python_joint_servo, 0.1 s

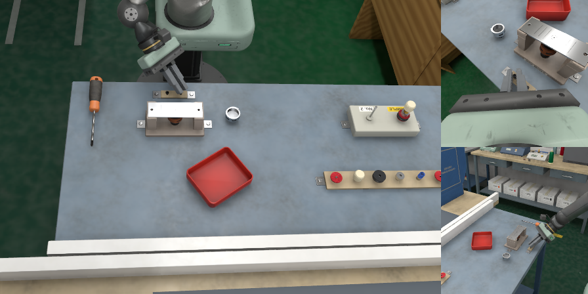R joints 25 7 -4 134 72 51 52, 458 -46 32, 54 54 -65, 71 -71 0, 8. Torso joints 351. Base. Camera 1269 -106 1067, -51 13 -85, 7 99 10
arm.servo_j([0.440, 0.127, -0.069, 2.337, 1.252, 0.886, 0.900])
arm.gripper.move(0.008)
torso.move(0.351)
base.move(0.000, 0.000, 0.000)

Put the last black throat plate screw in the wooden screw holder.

arm.servo_j([0.442, 0.133, -0.070, 2.340, 1.258, 0.885, 0.887])
arm.gripper.move(0.000)
